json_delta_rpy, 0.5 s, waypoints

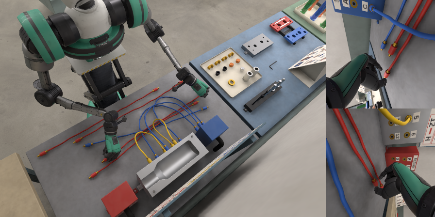R 451 -232 30, 5 -67 -74, 100 8 0, 15, tips 15 26 124, 16 68 126, 7 44 74, -10 40 66, -21 39 60. L 443 452 33, 1 67 -75, -100 1 -1, 15, tips 15 -25 124, 15 -68 126, 6 -43 74, -10 -40 66, -21 -39 60. Base. Camera 752 -238 1068, -31 35 -89, 60 79 10

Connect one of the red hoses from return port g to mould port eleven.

{"right": {"position": {"x": -0.3, "y": 0.6, "z": -18.2}, "grip": 0.16, "thumb": {"thumb_x": -0.1, "thumb_y": 0.0, "thumb_z": 0.0}, "index": {"index_x": 0.7, "index_y": -0.7, "index_z": -0.1}, "middle": {"middle_x": 0.0, "middle_y": 0.1, "middle_z": 0.2}, "ring": {"ring_x": 0.0, "ring_y": 0.0, "ring_z": -0.7}, "little": {"little_x": 0.3, "little_y": -0.1, "little_z": 0.0}}, "left": {"position": {"x": -0.5, "y": -0.9, "z": -20.5}, "rotation": {"roll": -0.1, "pitch": -0.4, "yaw": 0.2}, "thumb": {"thumb_x": -0.2, "thumb_y": 0.2, "thumb_z": 0.0}, "index": {"index_x": -0.2, "index_y": 0.4, "index_z": 0.0}, "middle": {"middle_x": -0.2, "middle_y": 0.5, "middle_z": -0.3}, "ring": {"ring_x": 0.0, "ring_y": -0.1, "ring_z": 0.0}, "little": {"little_x": 0.3, "little_y": 0.1, "little_z": 0.1}}}
